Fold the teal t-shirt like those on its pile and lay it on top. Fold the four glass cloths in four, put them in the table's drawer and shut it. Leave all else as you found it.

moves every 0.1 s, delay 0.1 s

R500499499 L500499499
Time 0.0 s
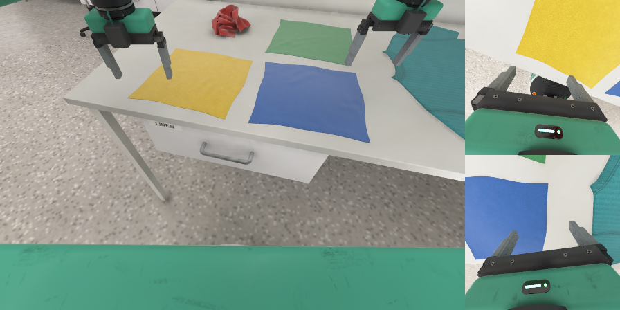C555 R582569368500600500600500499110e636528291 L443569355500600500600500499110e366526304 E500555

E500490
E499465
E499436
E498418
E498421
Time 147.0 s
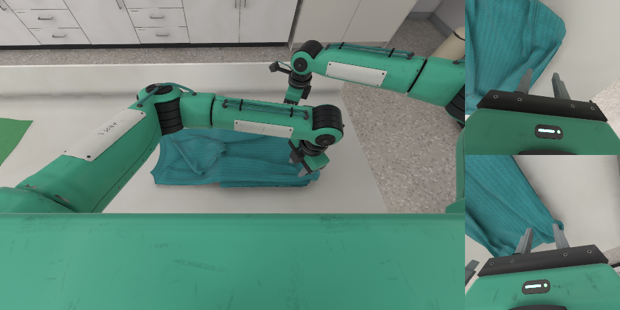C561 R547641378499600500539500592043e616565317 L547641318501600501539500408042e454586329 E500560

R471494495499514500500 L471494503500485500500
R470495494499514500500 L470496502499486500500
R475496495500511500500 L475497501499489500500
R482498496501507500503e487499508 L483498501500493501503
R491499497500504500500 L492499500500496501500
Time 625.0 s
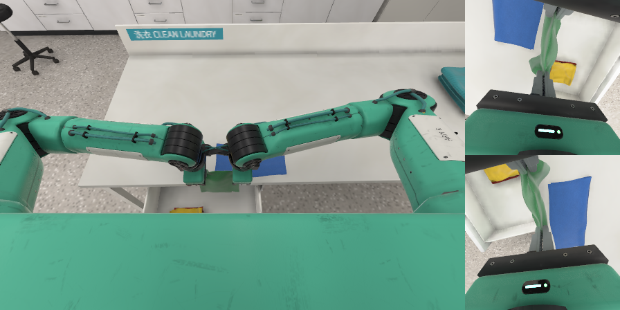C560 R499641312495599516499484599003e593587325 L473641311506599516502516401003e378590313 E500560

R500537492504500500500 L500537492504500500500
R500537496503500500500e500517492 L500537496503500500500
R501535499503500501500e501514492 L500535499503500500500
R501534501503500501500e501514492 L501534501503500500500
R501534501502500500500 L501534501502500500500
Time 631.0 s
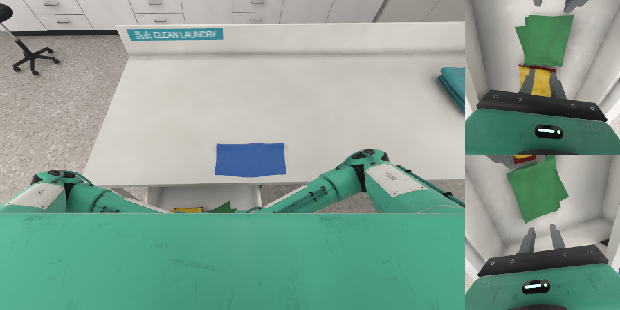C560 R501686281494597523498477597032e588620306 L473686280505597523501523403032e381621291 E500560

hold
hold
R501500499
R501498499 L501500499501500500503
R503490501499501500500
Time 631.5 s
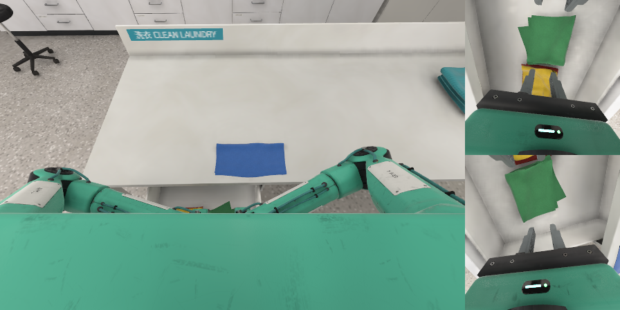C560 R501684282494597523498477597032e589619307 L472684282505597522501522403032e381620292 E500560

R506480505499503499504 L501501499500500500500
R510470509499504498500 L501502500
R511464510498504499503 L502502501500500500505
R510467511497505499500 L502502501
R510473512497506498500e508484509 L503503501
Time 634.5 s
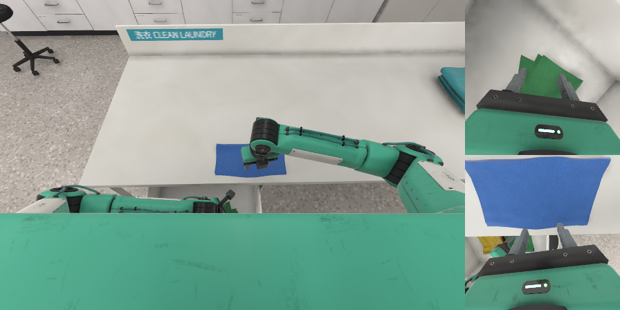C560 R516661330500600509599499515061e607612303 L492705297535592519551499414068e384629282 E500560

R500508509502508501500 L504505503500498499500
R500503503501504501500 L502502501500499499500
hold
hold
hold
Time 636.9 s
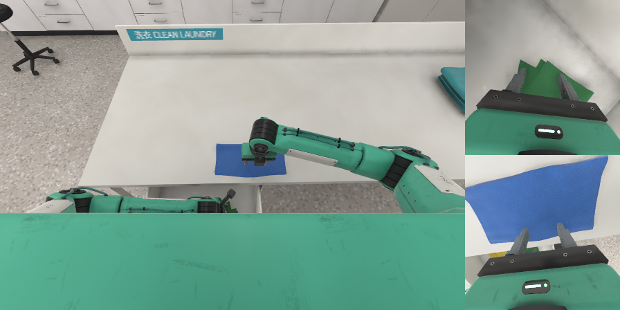C560 R516665334499599511600500501061e606614302 L494714300536591519553496415068e387632281 E500560

hold
hold
L500500499
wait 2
L500500500
L501499501
L502497502
L502498503
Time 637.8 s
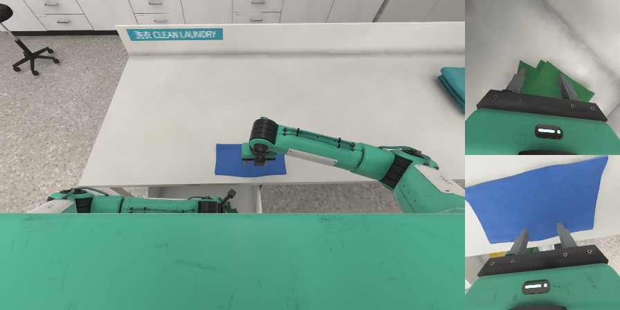C560 R516665335499599511600500501061e606614302 L494714300536591519553496415068e388632281 E500560

L503499504
L503500504
L502502503
L501504501
L500504500
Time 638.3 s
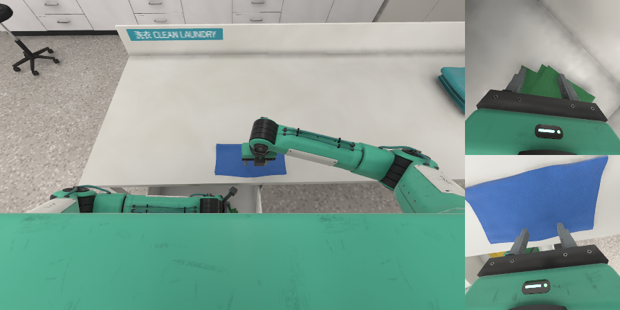C560 R516665334499599511600500501061e606614302 L496714302536591519553496415068e389632283 E500560

L500499499
hold
hold
hold
hold
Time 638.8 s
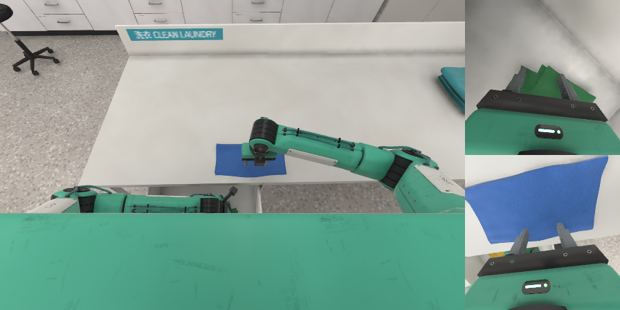C560 R516666334499599511600500501061e606614302 L496715303536591519553496415068e389632283 E500560

hold
hold
hold
L500501500
hold
L500500499
hold
hold
L500501500
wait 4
L501501499500500500496
L502501499500502500500
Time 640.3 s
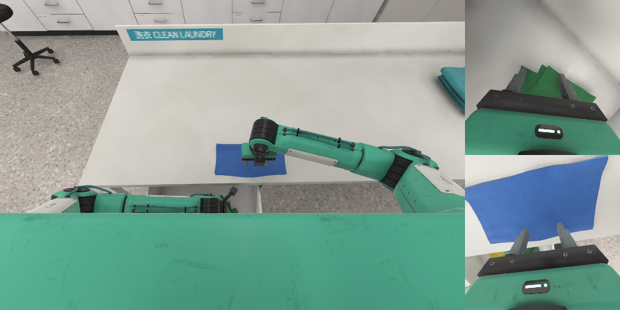C560 R516666335499599511600500501061e606614302 L496715303537591519553496415068e389632283 E500560

L502500498500503500497
L502501498500504500500
L502501498500505500496
L502500498500504501500
L502500498501504501496
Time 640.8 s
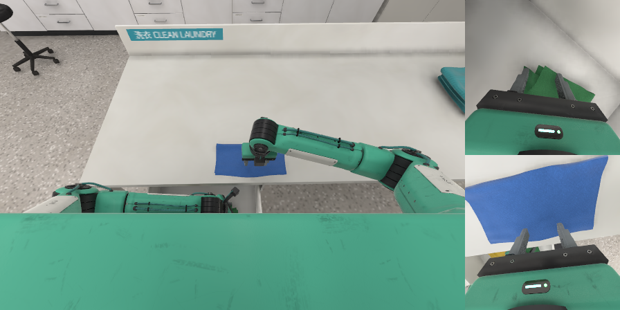C560 R516665335499599511600500501061e606614302 L497715302538591516547496412057e390631285 E500560

L502501498500504500500
L501501498500504500496
L501500497500504500500
L501500497500505500497
L502501498500505500500
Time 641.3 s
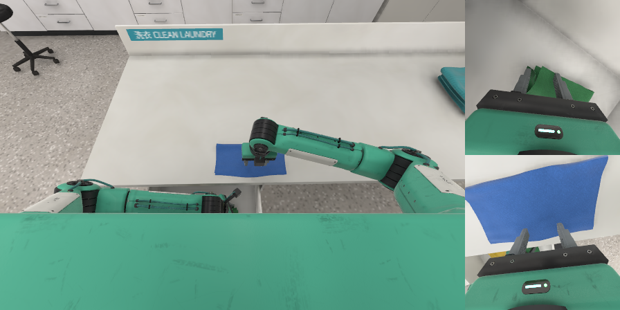C560 R516665334499599511600500501061e606614302 L498715301539591513541496409049e391630287 E500560

L502501498500504500496
L502500497500504500500
L501500497501504501496
L502501498501504501500
L502501498500504500500
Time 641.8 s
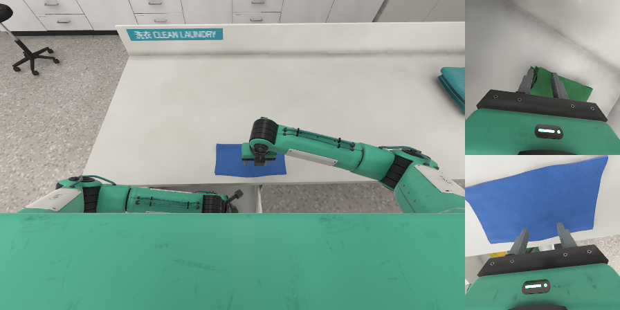C560 R516665334499599511600500501061e606614302 L499715300539591510532497405038e391629289 E500560

hold
hold
L499493498500500500504
L498486497500500501508
L494480495502501503500
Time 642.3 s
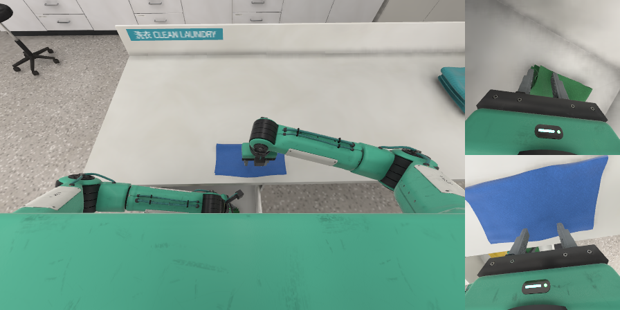C560 R516665334499599511600500501061e606614302 L499713299540591509529496404045e391628291 E500560

L488478491503503505503
L481480488504503506500
L477481487505504507500
L478481489505504508500
L482479493505504509506e494490507
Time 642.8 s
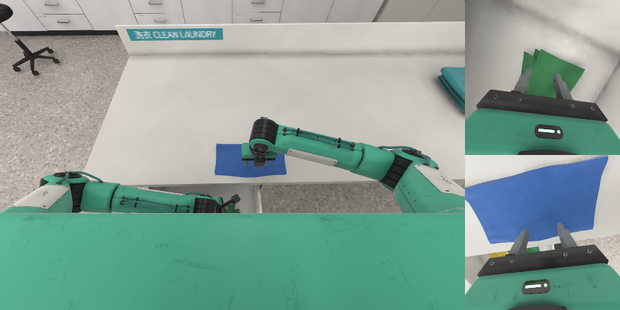C560 R516665334499599511600500501061e606614302 L491703295532594513525505403048e385624290 E500560

L486477496505504509500e498490510
L490474498504504508504e500491511
L492472499504504507500e502492512
L493471500504503507500e504492513
L495476499504502506500
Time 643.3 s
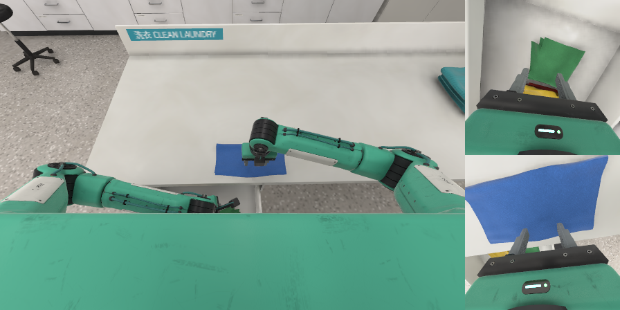C560 R516665334499599511600500501061e606614302 L483688293517596520515517403058e383619295 E500560

L498483499503502504500
L499491499501501503500
hold
L500499500500500500500
hold
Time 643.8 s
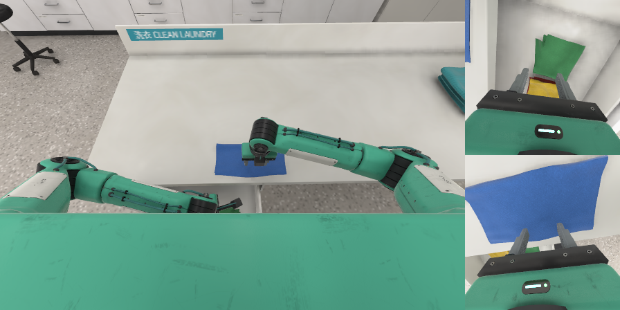C560 R516665334499599511600500501061e606614302 L482682293512597522511521403058e385618298 E500560

L500498500500501500500
L496489501499503502500
L492478503498506505500
L488467507497510507500
L486462511497512508500
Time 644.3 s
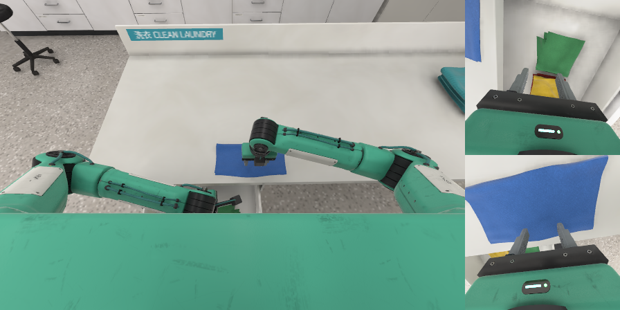C560 R516665334500599511600500501061e606614302 L480675294509598520504519402058e384614301 E500560

L487465513497513509500
L490470514496514508500e501468523
L493476517496515506500
L495481521497516503500
L496483524498516502500
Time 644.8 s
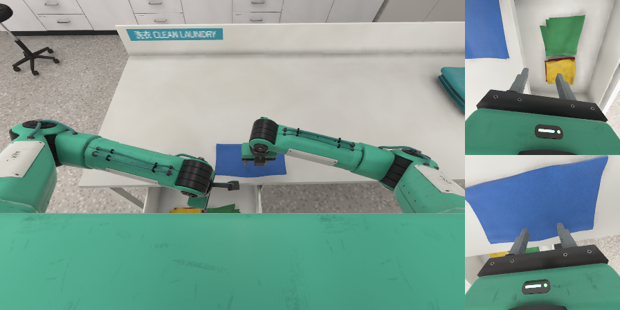C560 R516665334499599511600500501061e606614302 L474658303501599512475512404058e383598312 E500560

L497484527498516501500
L497486529497516501500
L497488530497516502500
L498490530497516502500
L498492530498517501500
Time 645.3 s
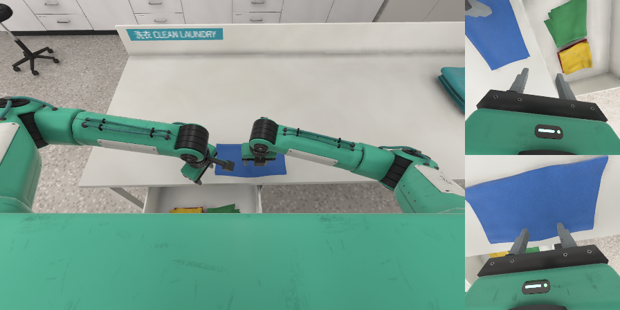C560 R516665334500599511600500501061e606614302 L472651319501600507446506416058e380585316 E500560

L499495529498517501500
L500497530497516501500
L503499531497516500500
L507500533498516499500
L511501534498516499500
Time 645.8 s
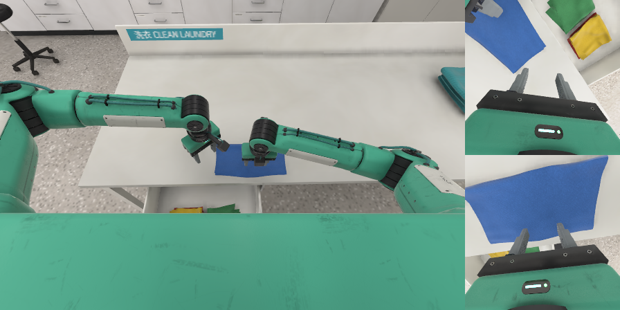C560 R516665334500599511600500501061e606614302 L472649334501600501424501435058e382578320 E500560

L514502535497516500500
L517503533497517500500
L519503530498517499500
L521504525498516499500e529498513
L523504519497515499500e531500512
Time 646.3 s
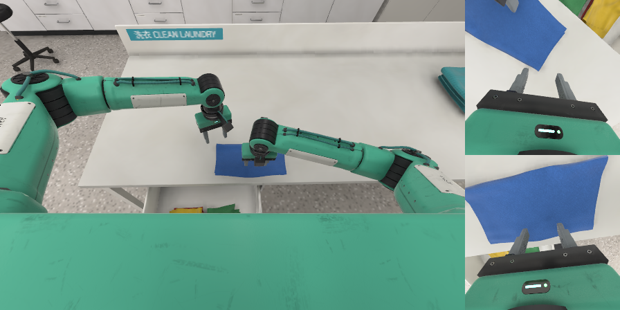C561 R516665334500599511600500501061e606614301 L482651355501600494406499465058e394577326 E500560

L526505511498514499500
L530507505499513499500
R498500499 L536510502499512499500
R497500499 L542513501500510499500
R496500499 L543517499500508499500
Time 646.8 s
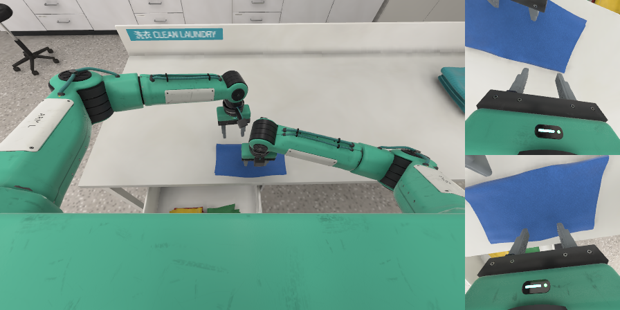C561 R515666334499599511600500501061e605614302 L499656360501599490400500490058e412579331 E500560

R496499499 L539519497500507500500
R495499499 L528517494e531510499
R495500499 L516513493501501499500e517506499
L506507494
L501502497
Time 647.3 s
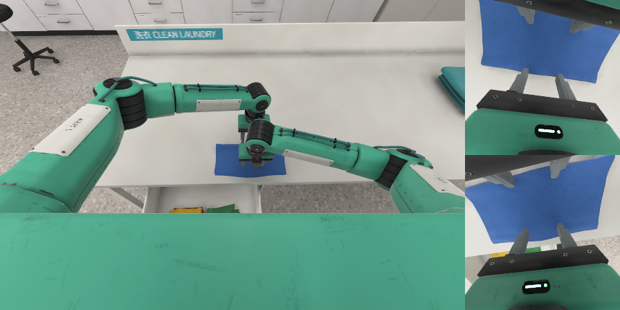C561 R513666334499599511600500501061e603615302 L515665358500599490400500499058e430585332 E500560

hold
hold
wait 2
R499499499 L498498499
hold
L498499499
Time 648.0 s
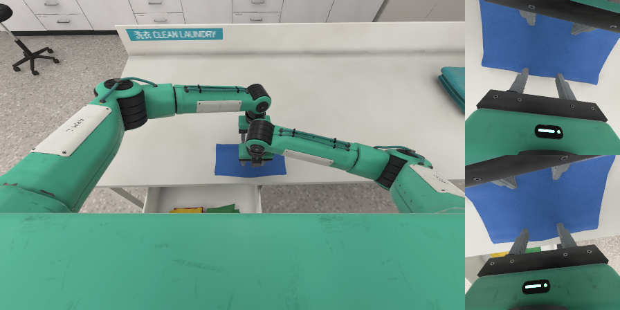C561 R513666334499599511600500501061e603615302 L515665358501599490400500498058e430586332 E500560

R499499499
hold
hold
R499503499 L499503499
R499507499500500499500 L499507498
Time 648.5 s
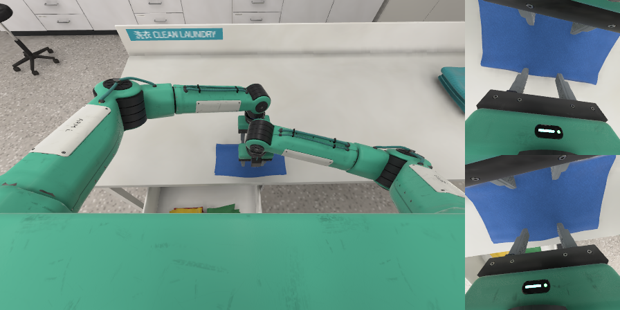C561 R513666334499599511600500501061e603615302 L515665358501599490400500498058e430586332 E500560

R500511499 L500511497
R500512499 L500514497500500501500
R500511499 L500512498
R500508499 L500507498
R499503499 L499503498
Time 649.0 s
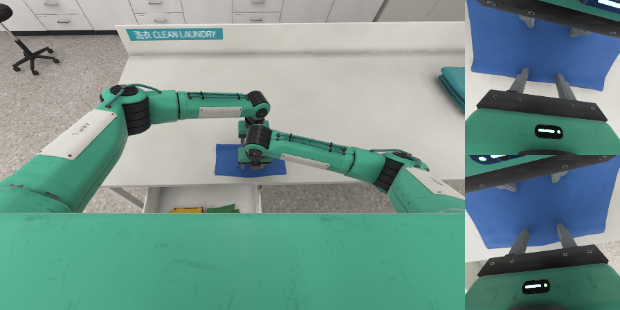C561 R513672334500599511600500501061e602617301 L515671357500599490400499498058e432589331 E500560

hold
R499499499500500500497
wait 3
R500500499
R500501499 L499501499
R499502500500500500503 L499502499
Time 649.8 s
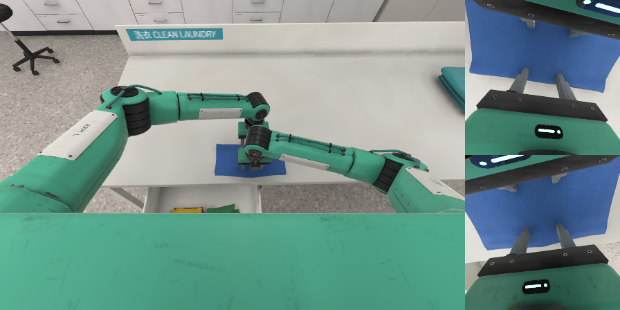C561 R513673334500599510600500501058e602617301 L515672357500599490400499498058e432590330 E500560

R500503500 L499503499
R500502499500500499497
L499503499499500500500
R500503500
hold
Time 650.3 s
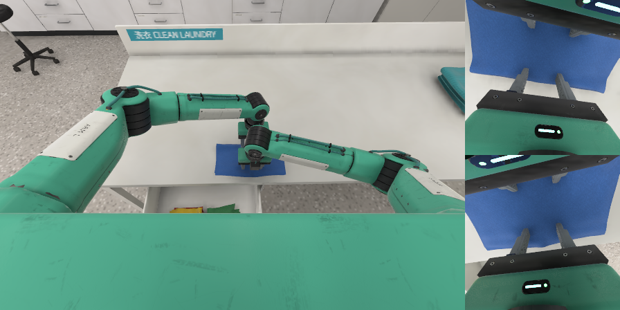C560 R513673334500599511600500501057e602617301 L515673357500599490400500498058e432590331 E500560

hold
hold
R500503500500500499503
R500502500500500500500 L499502499
L499502499500500500500
hold
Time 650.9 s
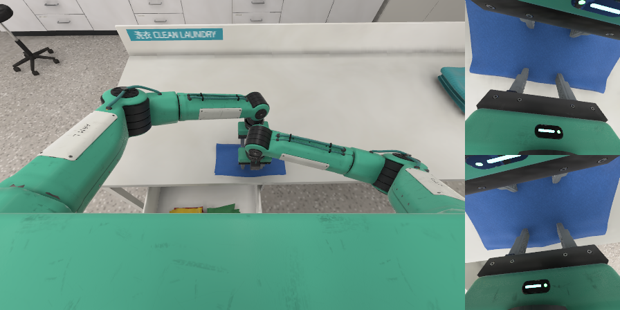C560 R513673335499599510600501501060e602617301 L515673357500599489400500498058e432590331 E500560

hold
hold
hold
R500503499500500500500
hold
L500503499
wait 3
R500502499500500500494 L499502499500500500496
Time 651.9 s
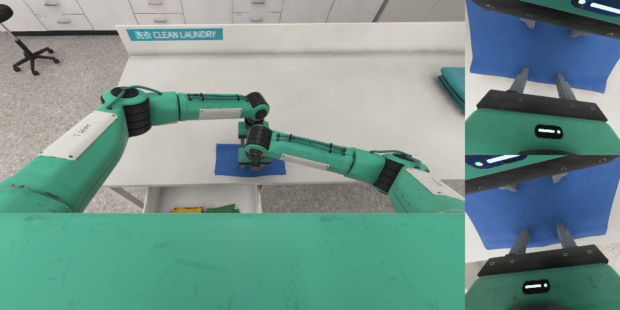C560 R513673335499599510600501501060e603617301 L515673357500599489400500498058e432590331 E500560

hold
R500503499500500500490 L499503499500500499494
hold
L499502498
R500502500
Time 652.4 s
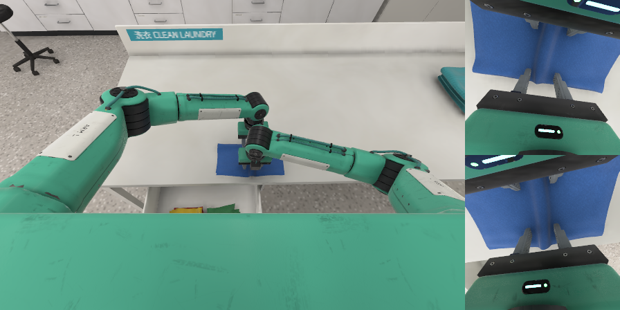C560 R513673335499599510600501501048e603617301 L515673357501599490400501499049e431590331 E500560

R500502500500500499496 L499502499499500500494
hold
L500503498
R500503499
R500503499501500500494 L499502499500500500494
hold
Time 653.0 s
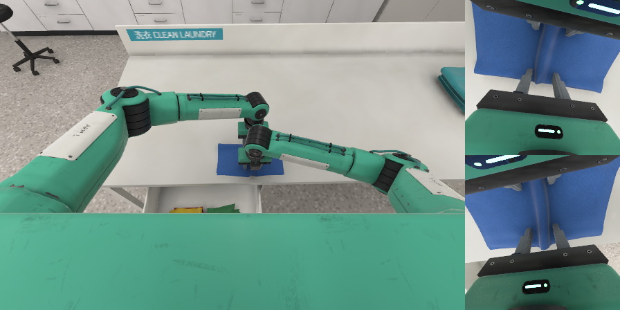C560 R513673335499599510600500501044e602617301 L515673357501599489400501499043e432590331 E500560

R500502499 L500503498
hold
R500503499500500500494 L499503499500500499495
hold
L499502499
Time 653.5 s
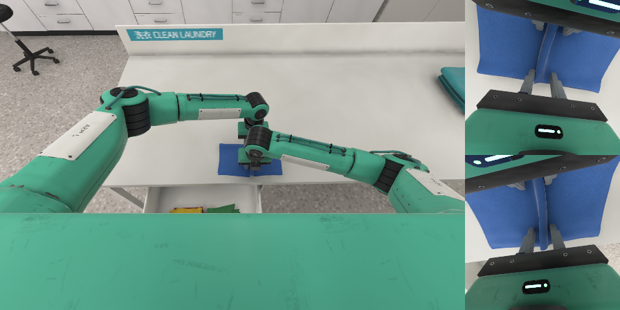C560 R513673335499599511600501501032e603617301 L515673357501599490400501499032e431590331 E500560

hold
R500502499499500499494 L499503499500500500494
hold
R500503500500500500500
L500502498
R500502499500500500495 L500503498500500500494
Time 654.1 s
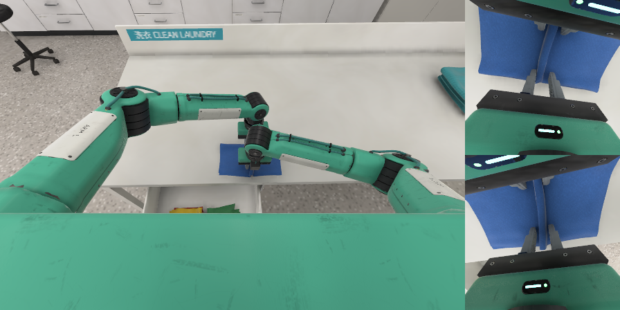C560 R513673335499599510600501501026e602617301 L515673357501599490400501499027e431590331 E500560

hold
hold
R500503499 L499502499
R500503499500500500493 L499502499499500500494
hold
L499503499
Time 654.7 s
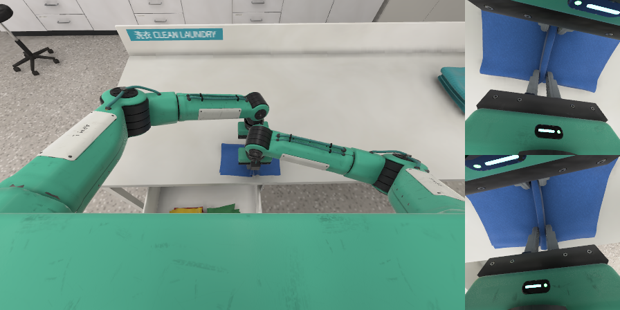C560 R513673335499599510600501501016e603617301 L515673357501599490400501499016e431590331 E500560

hold
R500502499500500499494 L499503499500499500494
hold
hold
R500503499
R500503500500500500495 L499502499500500500495
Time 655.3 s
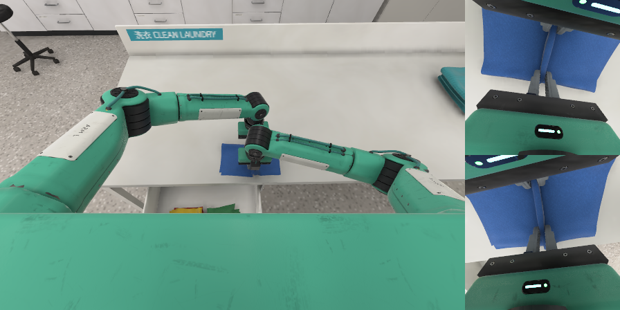C560 R513673334500599510600500501012e602617301 L515673357501599489400501498012e431590331 E500560

L499503499
R499502499500500500495
R499503499500500500495
R499503499500500500495
L498502499500500500500
R499502499
L499503499
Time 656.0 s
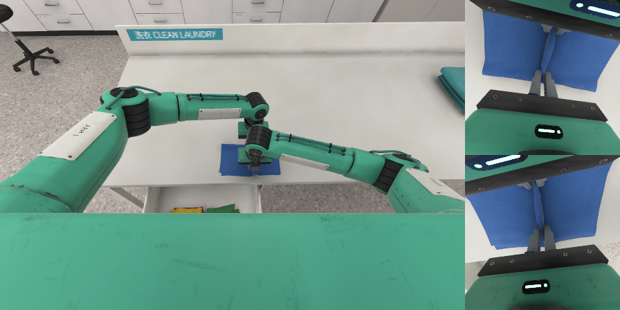C560 R513673335499599510600500501009e602617301 L515673357501599489400501498006e431590331 E500560

hold
R499503499
hold
hold
R499502499
hold
hold
R500503499
hold
hold
R499502499
hold
R499503499
hold
hold
L499503499
R500502499
hold
hold
R499503499
L499502499
hold
hold
R499502499 L499503499
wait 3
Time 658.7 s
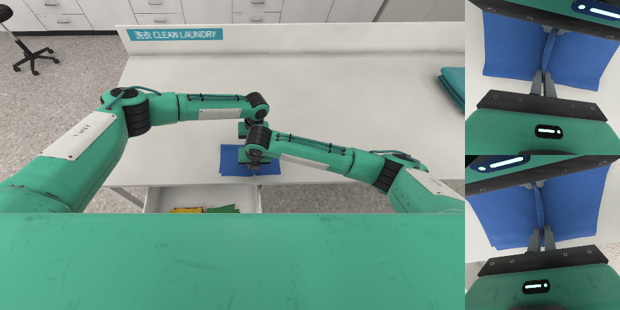C560 R513673335499599510600500501009e602617301 L515673357501599489400501498006e431590331 E500560

R500503499
L499502499
hold
hold
R499502499 L499503499
hold
hold
R500503499
hold
L499502499
hold
R499502499 L499503499
hold
hold
R500503499
hold
L499502499
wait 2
R499501499 L499501499
R499500499 L499500500
R499499498 L499499500
R500498498 L499498499
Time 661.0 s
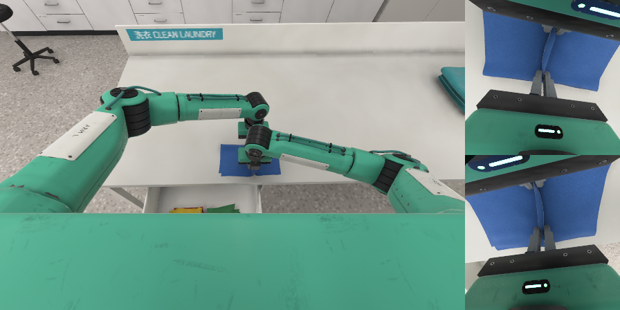C560 R513673334499599510600500501008e602617300 L515672357501599489400501498005e431590330 E500560

L499498499500500500495
hold
L499499500
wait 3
R499499499 L499498500
R499497499 L499497499
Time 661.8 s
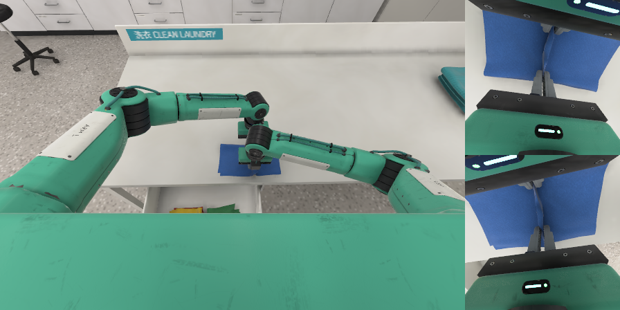C561 R513672334499599510600501501008e603617300 L515672357501599489400501499003e431590330 E500560

R499496499 L500496499
R499495499 L500495499
R499496499 L500495499
R499497499 L499497499
hold
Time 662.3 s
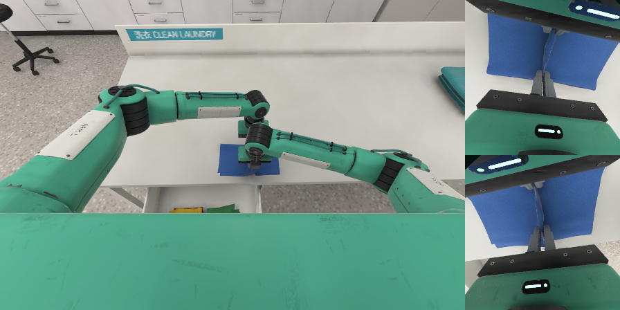C561 R513671334499599510600501501008e602617301 L515670356501599489400501498003e431589331 E500560

hold
hold
R500494499 L499494499
R500488499 L499488499
R499482499 L499482499
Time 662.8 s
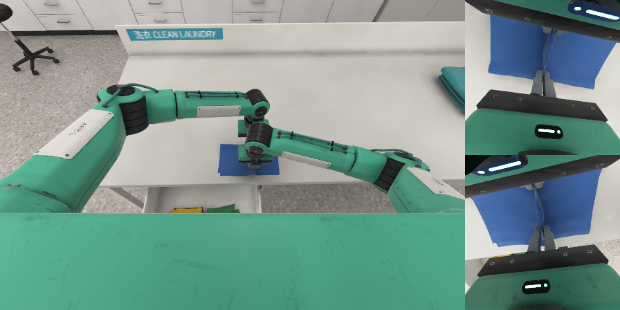C561 R513669334499599510600501501008e603617301 L515669356501599489400501498003e430589331 E500560

R499480499 L499479499
R499483499 L500482500
R500487499 L500487500
R500493499
L499498499
